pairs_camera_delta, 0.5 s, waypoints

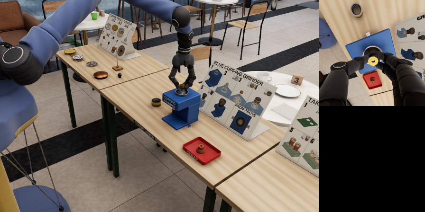R 115 -109 1450, -2 85 53, 97 -11 21, 17, tips 0 -19 176, 15 19 178, -15 20 179. Base. Camera 1683, 2 -84 -53

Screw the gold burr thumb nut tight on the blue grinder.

position x=+0 y=-1 z=+2 rotation rx=-0.4 ry=+28.1 rz=+17.7 grip=-16 thumb thumb_x=+0 thumb_y=+15 thumb_z=-6 index index_x=+0 index_y=-13 index_z=-4 middle middle_x=+0 middle_y=-12 middle_z=-4 | base forward=+0 left=+0 turn_left=+0.0
